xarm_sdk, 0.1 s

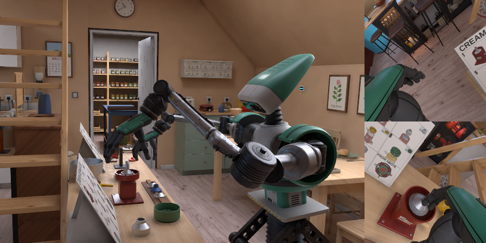R 443 -485 211, 2 -2 -100, 100 -5 2, 68, tips 15 5 125, 24 88 126, 7 89 126, -10 40 66, -22 40 59. L 604 135 362, 0 0 -100, -100 0 0, 96, tips 15 12 123, 21 -106 124, 4 -106 125, -13 -107 122, -28 -104 102. Base. Camera 731 1149 598, -27 -95 -12, -96 27 2
right.set_servo_cartesian([442.8, -485.5, 211.0, 179.0, 0.9, 86.9])
right.set_gripper_position(606)
right.move_thumb(15.4, 5.2, 124.8)
right.move_index(24.2, 88.5, 125.8)
right.move_middle(6.7, 88.9, 125.8)
right.move_ring(-9.8, 40.4, 65.6)
right.move_little(-21.6, 39.7, 58.7)
left.set_servo_cartesian([603.8, 134.7, 362.0, 179.9, -0.1, -89.9])
left.set_gripper_position(850)
left.move_thumb(15.1, 12.0, 123.1)
left.move_index(21.1, -105.7, 124.2)
left.move_middle(4.0, -106.2, 125.3)
left.move_ring(-12.5, -106.9, 121.5)
left.move_little(-28.1, -104.4, 102.2)
base.move(0.0, 0.0, 0.0)

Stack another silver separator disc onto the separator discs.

right.set_servo_cartesian([406.9, -478.6, 161.1, 179.4, 0.8, 82.9])
right.set_gripper_position(609)
right.move_thumb(15.5, 4.7, 124.8)
right.move_index(24.2, 88.7, 125.8)
right.move_middle(6.6, 89.0, 125.8)
right.move_ring(-10.0, 40.6, 65.7)
right.move_little(-21.5, 39.9, 58.6)
left.set_servo_cartesian([604.1, 134.7, 361.9, 179.9, -0.1, -89.9])
base.move(0.0, -0.1, 0.0)
